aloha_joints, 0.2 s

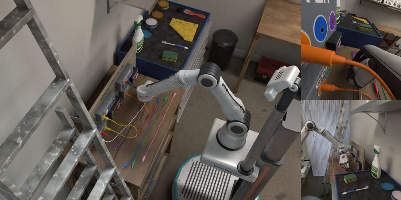R joints -5 31 105 -72 62 136, 671 -107 25, 35 -8 -93, -21 -98 0, 0, tips 25 56 154, 26 81 156, 9 65 89, -15 62 79, -31 60 72. Torso joints 517. Base. Camera 177 1174 1737, 20 -58 -79, -92 -38 5
[-0.089, 0.546, 1.825, -1.263, 1.086, 2.377, 0.00, 0.025, 0.056, 0.154, 0.026, 0.081, 0.156, 0.009, 0.065, 0.089, -0.015, 0.062, 0.079, -0.031, 0.060, 0.072, 0.517, 0.000, 0.000, 0.000]

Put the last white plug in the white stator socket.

[-0.086, 0.523, 1.860, -1.262, 1.058, 2.391, 0.00, 0.026, 0.063, 0.150, 0.028, 0.075, 0.153, 0.009, 0.065, 0.089, -0.014, 0.061, 0.079, -0.031, 0.060, 0.071, 0.517, 0.000, 0.000, 0.000]
